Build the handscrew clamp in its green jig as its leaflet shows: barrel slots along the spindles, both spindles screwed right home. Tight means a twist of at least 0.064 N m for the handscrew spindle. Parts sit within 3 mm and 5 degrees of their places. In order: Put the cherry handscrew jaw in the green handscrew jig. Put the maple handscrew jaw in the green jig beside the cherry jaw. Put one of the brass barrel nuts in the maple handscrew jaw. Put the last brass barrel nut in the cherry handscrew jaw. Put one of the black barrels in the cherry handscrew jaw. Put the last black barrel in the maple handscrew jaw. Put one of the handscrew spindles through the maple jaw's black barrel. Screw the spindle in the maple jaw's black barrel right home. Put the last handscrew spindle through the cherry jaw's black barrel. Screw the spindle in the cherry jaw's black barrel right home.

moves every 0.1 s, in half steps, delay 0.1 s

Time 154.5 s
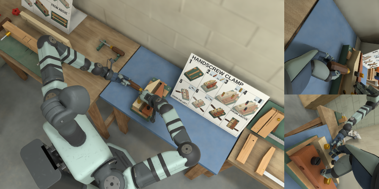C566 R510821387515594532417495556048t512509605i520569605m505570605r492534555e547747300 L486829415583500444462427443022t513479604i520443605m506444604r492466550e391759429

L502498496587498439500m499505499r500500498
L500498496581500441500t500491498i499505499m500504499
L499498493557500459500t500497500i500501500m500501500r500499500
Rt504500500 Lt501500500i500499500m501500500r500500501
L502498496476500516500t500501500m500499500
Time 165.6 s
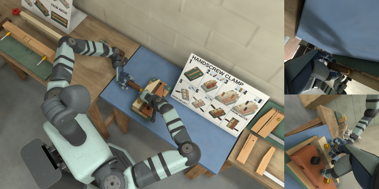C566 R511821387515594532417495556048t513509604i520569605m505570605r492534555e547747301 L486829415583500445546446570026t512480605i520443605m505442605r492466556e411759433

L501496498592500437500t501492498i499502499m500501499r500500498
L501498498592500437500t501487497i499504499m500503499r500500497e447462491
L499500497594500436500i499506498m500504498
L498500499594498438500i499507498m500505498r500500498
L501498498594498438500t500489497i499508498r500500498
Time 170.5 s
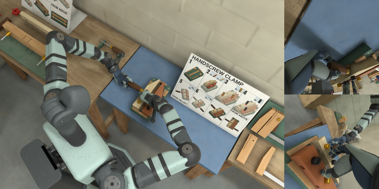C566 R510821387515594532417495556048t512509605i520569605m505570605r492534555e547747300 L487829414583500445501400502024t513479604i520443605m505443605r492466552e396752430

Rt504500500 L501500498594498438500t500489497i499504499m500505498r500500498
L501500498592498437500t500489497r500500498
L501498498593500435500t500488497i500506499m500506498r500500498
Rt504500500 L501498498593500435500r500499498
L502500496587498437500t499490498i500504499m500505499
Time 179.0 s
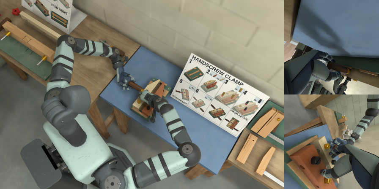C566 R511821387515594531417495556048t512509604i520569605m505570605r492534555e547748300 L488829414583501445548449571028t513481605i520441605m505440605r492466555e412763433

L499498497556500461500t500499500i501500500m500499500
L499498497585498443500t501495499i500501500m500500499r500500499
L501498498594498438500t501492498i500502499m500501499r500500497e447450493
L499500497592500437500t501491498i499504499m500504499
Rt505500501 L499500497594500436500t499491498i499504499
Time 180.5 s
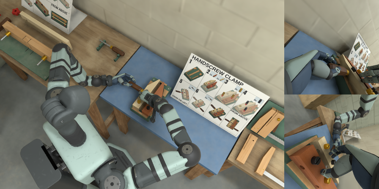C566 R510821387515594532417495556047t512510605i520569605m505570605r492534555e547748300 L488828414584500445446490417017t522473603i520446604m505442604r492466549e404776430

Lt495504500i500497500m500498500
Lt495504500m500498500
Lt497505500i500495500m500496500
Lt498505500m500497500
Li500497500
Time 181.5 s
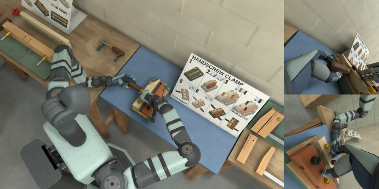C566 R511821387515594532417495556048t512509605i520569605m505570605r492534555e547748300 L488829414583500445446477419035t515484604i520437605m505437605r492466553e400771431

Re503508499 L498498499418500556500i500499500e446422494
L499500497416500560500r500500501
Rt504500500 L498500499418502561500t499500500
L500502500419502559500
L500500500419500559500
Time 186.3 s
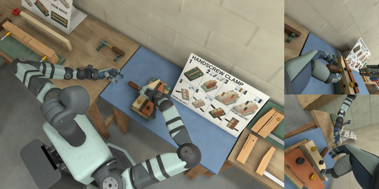C566 R510805387515594532417494556048t513509605i520569605m505570605r492534555e546738297 L469813413584500445449464422040t513487604i520435605m506434605r492466555e357771405

hold
hold
hold
hold
hold
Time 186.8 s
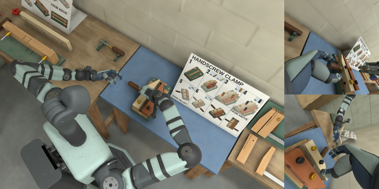C566 R511805387515594531417494556048t513509605i520569605m505570605r492534555e546738297 L469814413583500445449464422040t513487604i520435605m506434605r492466555e356771405

L497498497
hold
hold
hold
B500500503
B500500512
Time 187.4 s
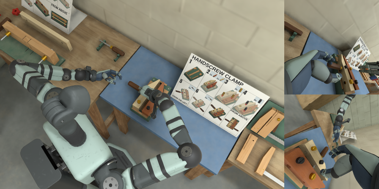C566 R511805387515594531417494556048t513509605i520569605m505570605r492534555e546738298 L468814412583500445449464422040t513487604i520435605m506434605r492466555e356771404

R499498497 B500500524
B500501538
B500501549
B500501559
B500501567
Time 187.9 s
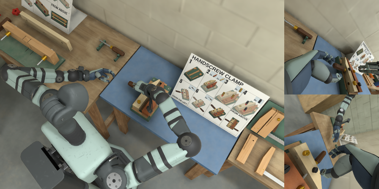C566 R499805397510594533411494545048t513509605i520569605m505570605r492534555e545738315 L454814416590500456459464416040t513487604i520435605m506434605r492466555e342771392

B500501572
B499501577
B499501577
B500501576
B500501571
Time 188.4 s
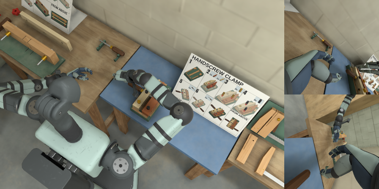C566 R471805412501594535402494519048t513509605i520569605m505570605r492534555e538738346 L423814418598500482483464408040t513487604i520435605m506434605r492466555e321771364

B500501565
B500501556
B500501547
B500500535
B500500522
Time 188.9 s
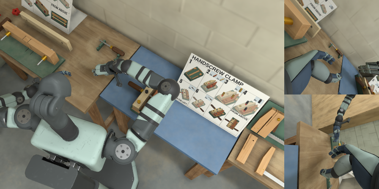C566 R448805418494594534400494497048t513509605i520569605m505570605r492534555e528738366 L399814414600500503503464407040t513487604i520435605m506434605r492466555e312771341

B500500510
hold
hold
hold
hold
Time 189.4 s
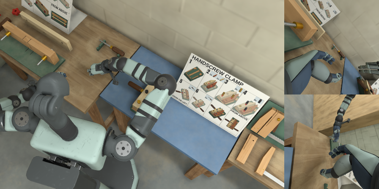C566 R445805419493594534400494495048t513509605i520569605m505570605r492534555e527738368 L396814413600500506506464407040t513487604i520435605m506434605r492466555e311771339

R504500506497508503500t500501500i500498500m500498500
R509500515494518504500t500505500i500495500m500495500
R511502524492526508500
R514502530491532511500t500505500i500495500m500495500
R515504532491534511500t500500499i499500500m500499500
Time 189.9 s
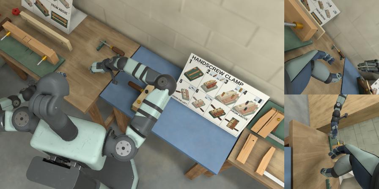C566 R446806423494595530401490510040t513513605i520565605m505565605r492534555e528740368 L396814413600500506506464407040t513487604i520435605m506434605r492466555e311771339

R515504532491536511500t500505499i500498500m500498499r500500499
R513502531492536514500t500501500i500499500m500499500r500499500
R513502531494536515500i500499500
R515504530495534513500t500505500i500497500m500497500r500500499
R515504530495534513500t500501500i500499500m500499500r500501500e503522503
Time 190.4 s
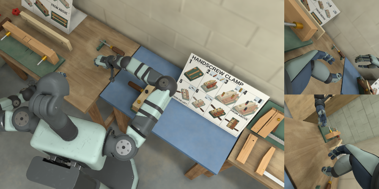C566 R450807432491596525411481542035t513515604i520563605m505563605r492533555e529744369 L396814413600500506506464407040t513487604i520435605m506434605r492466555e311771339

R513504531495536513500e500524506
R513506531495538513500r500500501
R514506530495536513500
R514508530495536513500t500499500
R514508530495536513500
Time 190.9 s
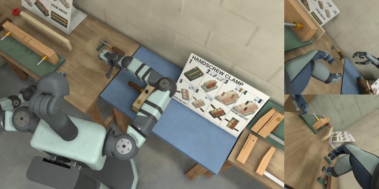C566 R453809441488597523433475570033t513517604i520562605m505562605r492534556e528749370 L396814413600500506506464407040t513487604i520435605m506434605r492466555e311771339

R514508530493536512500
R514510530493536512500
R512512529493536512500
R512510529493534512500
R514512530493534512500e482524512
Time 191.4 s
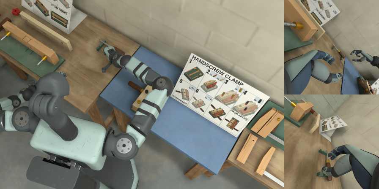C566 R456812449484597521463475590033t513516604i520562605m505562605r492534556e524752373 L396814413600500506506464407040t513487604i520435605m506434605r492466555e311771339

R514514528492536514500e479522515
R514516528489536515500e476522516
R515514530489534515500e474520515
R514516530491532516500
R514518528491534516500
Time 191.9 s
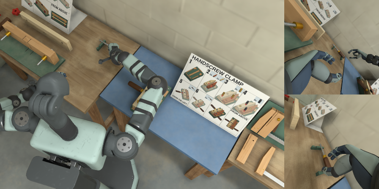C566 R459817458478596518497481598033t513516604i520562605m505562605r492534556e518758377 L396814413600500506506464407040t513487604i520435605m506434605r492466555e311771339

R514516530490534518500
R514518528492532518500
R514518528494532519500
R516520529494532519500
R514520528496532520500
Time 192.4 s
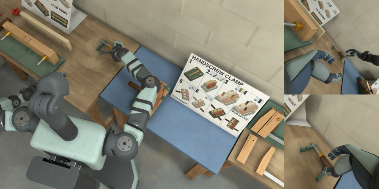C566 R462822466467593519529491595033t513516604i520562605m505562605r492534556e511763380 L396814413600500506506464407040t513487604i520435605m506434605r492466555e311771339

R514518528499532519500
R513516525499530517500
R512514518500522515500
R508508512502516510500
R505502504500508504500
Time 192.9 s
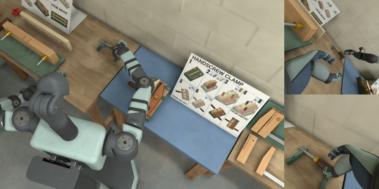C566 R465827474459587526553500585033t513516604i520562605m505562605r492534556e505768381 L396814413600500506506464407040t513487604i520435605m506434605r492466555e311771339

hold
hold
hold
hold
R496516505502502501500
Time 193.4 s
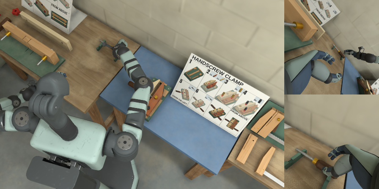C566 R465827474458587527555500584033t513516604i520562605m505562605r492534556e505768381 L396814413600500506506464407040t513487604i520435605m506434605r492466555e311771339

R493534510502504501500
R492538508500504500500
R496532505
R498528499502502501500
R502526496t500501500i500499500m500499500
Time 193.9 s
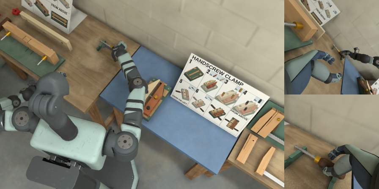C566 R463836477459587529557500582033t513516604i520562605m505562605r492534556e498773381 L396814413600500506506464407040t513487604i520435605m506434605r492466555e311771339

R502514496t500505500i500496500m500495500
R500508494
Rt500499500i500496500m500495500
Rt500502500i500501500m501500500
Rt501509498i500498499m500498499r500500499
R500504494t501517497i499495499m500495498r500500498
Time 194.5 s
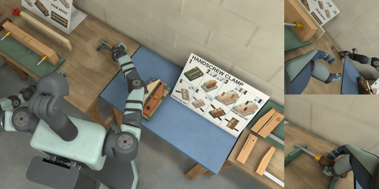C566 R463837477459586529557499582028t513517605i520559605m505557605r492534554e498774381 L396814413600500506506464407040t513487604i520435605m506434605r492466555e311771339

R500488494t502520494i499492498m500493497r500500498
R502468494r500500498
R503452497t501516496i499493499m500492498r500500498
R502454496t500513497m499492498r500500498e506484502
R502472496500500500500t500511498i499493499m499492498r500500498
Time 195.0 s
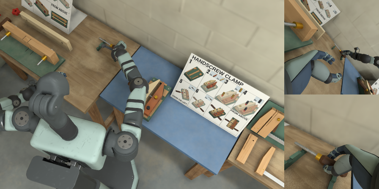C566 R463831476459586529557500582023t513521604i520557605m506557605r492534552e501770382 L396814413600500506506464407040t513487604i520435605m506434605r492466555e311771339

Rt501514497m499492497r500500498
R501496498t501515496r500500498
Ri500494498r500501498
Rt501513496m500494497r500501498
Rt501512497i500495499m500494498
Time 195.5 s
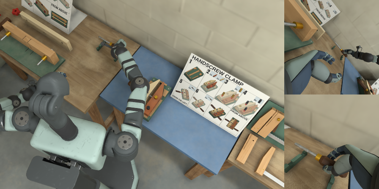C566 R463829476459586529557500582023t513521604i520556605m505556605r492535548e501770382 L396814413600500506506464407040t513487604i520435605m506434605r492466555e311771339

Rr500501499
Rt501516496i499493498m500492497
R503496493t501517496i499492498
R513490479i499491498m500491497
R526482463497500501500i499492498
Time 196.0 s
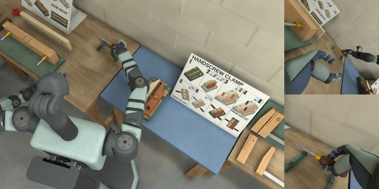C566 R464828476459586529557500582023t512521604i520556605m505556605r492536547e504770381 L396814413600500506506464407040t513487604i520435605m506434605r492466555e311771339

R540472445494500504500t501515496
R549466430491500505500t501513497i499494498m500493498
R553464420492498503500t501511497i500495498m500494498
R557464416492498503500t501510498i500496499m500495498e586486456
R559466412491500505500t501509498e582488450
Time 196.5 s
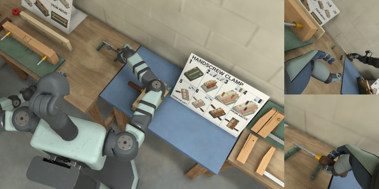C566 R475821459457587524557506582023t512520604i520556605m506556605r492536547e526765373 L396814413600500506506464407040t513487604i520435605m506434605r492466555e311771339

R561468413491500507500t501510498m499494498e575486445
R561472413491498505500t501511498i499495499e569488440
R562476411491498505500
R560480410491500507500
R562482411491500507500
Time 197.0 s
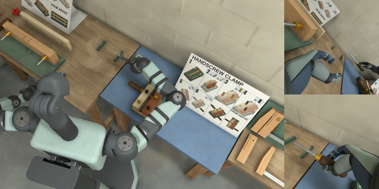C566 R491813436452586518556514581023t513520605i520557605m505556605r492536547e545762355 L396814413600500506506464407040t513487604i520435605m506434605r492466555e311771339

R562486411491498505500t501509498
R562490411491498505500i500496499m500495498
R562492411491500507500t501508498e545500408
R562494411491500507500e536502404
R562498409491500505500
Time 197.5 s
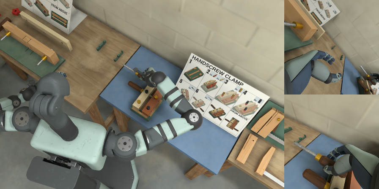C566 R507810413448584511555524580024t513520605i520556605m505556605r492536547e558760331 L396814413600500506506464407040t513487604i520435605m506434605r492466555e311771339

R562498409491500505500t501511498m500495498
R562500411491498507500t501513497i499495499m500494498
R561500413491498507500t501514497i499494499
R561500413491500505500t501513497
R561500413493500506500t501512497
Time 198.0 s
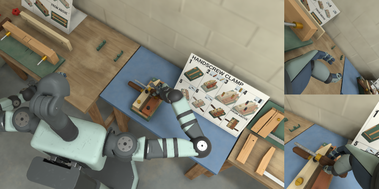C566 R524810389443582505553533578023t513520605i520556605m505556605r492536547e561759302 L396813413600500506506464407040t513487604i520435605m506434605r492466555e311771339

R562502411493500506500t501511498
R560502410493500506500t501509498i500495498m500495498
R562504411491500507500e474492422
R561508413491500507500t501508499i500497499m500496499
R557518416491498505500t501509498i499496499m500495498
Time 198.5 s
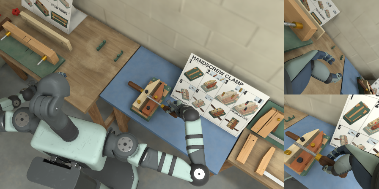C566 R541811365438579499551541575024t513520605i520556605m505556605r492536547e555758279 L396813413600500506506464407040t513487604i520435605m506434605r492466555e311771339

R553528420493498506500t501511497
R537552444496500505500i499495499
R517570475
R496564498t501513497i499493498m500493497
R483542510t501516496i499492498m500491497
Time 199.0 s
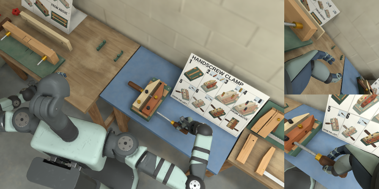C566 R550824350435576496549546574023t513520604i520557605m505556605r492536547e551758273 L396813413600500506506464407040t513487604i520435605m506434605r492466555e311771339

R483520508t501517496i499491498
Rm499491497
hold
R501498498500500500500t501514496i499493498m499493497
Rt501512497i500495498m500494498
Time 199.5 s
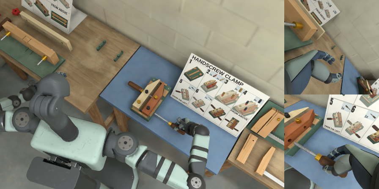C566 R548828352435576496549546574023t513521605i520556605m505556605r492536547e552758274 L396813413600500506506464407040t513487604i520435605m506434605r492466555e311771339

Rt501510498i500495499m500495499
R498498499t501509498i500496499m500495498
hold
hold
hold
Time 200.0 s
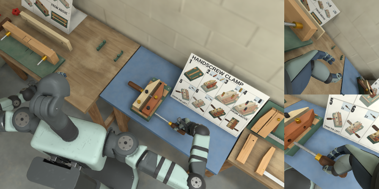C566 R548828352435576495549546574024t513520605i520557605m505556605r492536547e552758274 L396813413600500506506464407040t513487604i520435605m506434605r492466555e311771339

Rt501510498i499495499
R498498499t501511498m500494498
R497498501
hold
Rt501510498
hold
Rt501509498
R492496503496500500500t501508498i500496499m499495498
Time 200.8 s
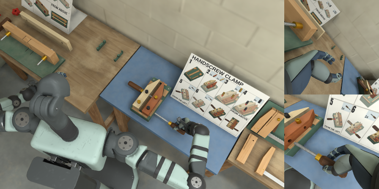C566 R548828352435576495549546574023t513520605i520556605m505556605r492536547e552758274 L396813413600500506506464407040t513487604i520435605m506434605r492466555e311771339

R480492511489500500500
R477492512487500499500
R485496509t501511498i499495499
R490498504t501513497i499494498m500493498
R492498503t501515497i499493498
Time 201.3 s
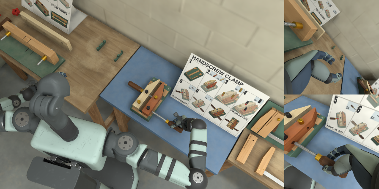C566 R544827355436576490549551570023t513520605i520556605m505556605r492536547e554759278 L396814413600500506506464407040t513487604i520435605m506434605r492466555e311771339

R492498503t501514497
R490498504t501513497
R489500506t501512497i500494498
R489500506t501510498i500495499m500494498
R487498505m500495498
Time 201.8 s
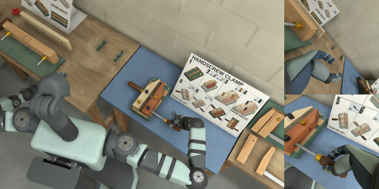C566 R541827356436576490550551570023t512520605i520556605m505556605r492536547e555759280 L396813413600500506506464407040t513487604i520435605m506434605r492466555e311771339

R486498507t501509498i499496499
R489498506
Rt501508498
hold
Rt501510498
Rt502513497i500494499m500494498
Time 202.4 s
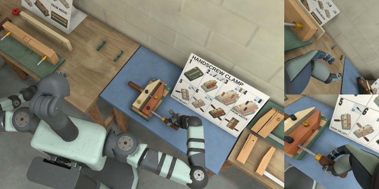C566 R539827358436576490549551570024t513520605i520556605m505556605r492536547e555759281 L396813413600500506506464407040t513487604i520435605m506434605r492466555e311771339

Rt502515496i499493498m500493497
hold
Rt501514497i499493498
Rt501513497
R496498500
R489498506
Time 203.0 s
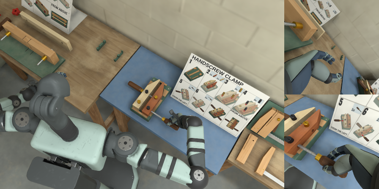C566 R539827358436576490550551570023t513520605i520556605m505556605r492536547e555759281 L396813413600500506506464407040t513487604i520435605m506434605r492466555e311771339

R483496510500498500500
R477498512
R477498514
R477498514
R480498511
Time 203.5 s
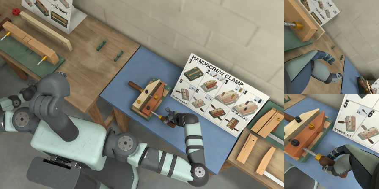C566 R534827362436576490549551571023t513520605i520556605m505556605r492536547e557760285 L396813413600500506506464407040t513487604i520435605m506434605r492466555e311771339

R483500508
R486500507
R486498507
R489498506
R490498504
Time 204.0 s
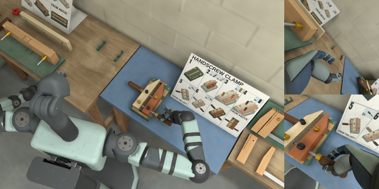C566 R530827364436576490549551571023t513520605i520556605m505556605r492536547e558760287 L396813413600500506506464407040t513487604i520435605m506434605r492466555e311771339

R492500503494500504500
R496502505485500511500
R500502506475502518500
R500502504470500520500
R500504504469500522500
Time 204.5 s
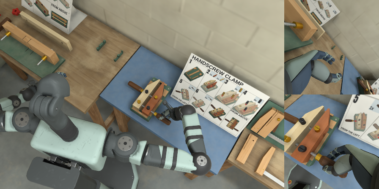C566 R529828365428566478543567561023t512520605i520556605m505556605r492536547e560761298 L396813413600500506506464407040t513487604i520435605m506434605r492466555e311771339

R501504503469500522500
R501504503470500520500t502513497i500495498m500494498
R499504502470500520500
R499504502469500522500
R499506502469500522500t503514497i499494499e496496572
